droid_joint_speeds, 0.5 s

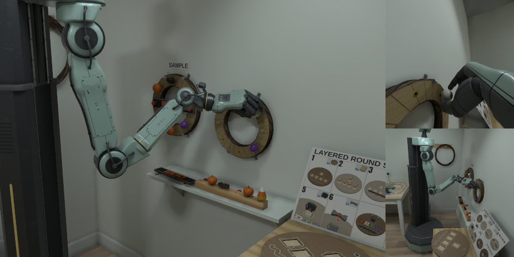R joints -30 4 128 -33 -56 67, 633 222 330, 72 44 -55, 70 -52 50, 21, tips 20 28 148, 20 85 150, 8 53 83, -14 49 75. Torso joints 553. Camera 500 -1134 566, -7 97 -22, 100 7 1

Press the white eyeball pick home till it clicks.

[0.00, -0.18, 0.16, -0.01, 0.02, 0.01, 0.81, -0.001, -0.002, 0.001, 0.000, 0.000, 0.000, 0.000, -0.001, 0.007, 0.000, 0.000, 0.002, 0.000]
